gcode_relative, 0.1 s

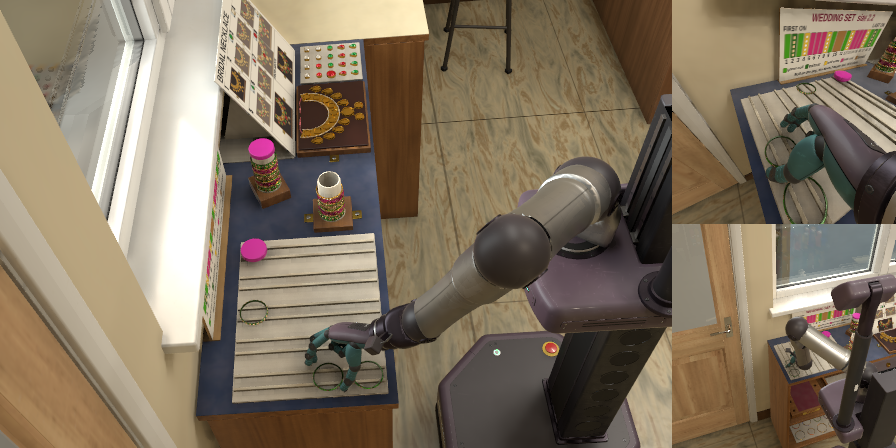R 527 158 37, 43 37 -82, 73 -68 7, 69, tips 15 5 125, 24 89 126, 6 89 125, -10 40 66, -21 39 59. Base. Camera 451 798 1297, 3 -62 -78, -100 3 -6

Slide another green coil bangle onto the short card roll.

G91 G1 X0.2 Y-0.3 Z-1.4 A0.0 B0.0 C0.0 S60.7
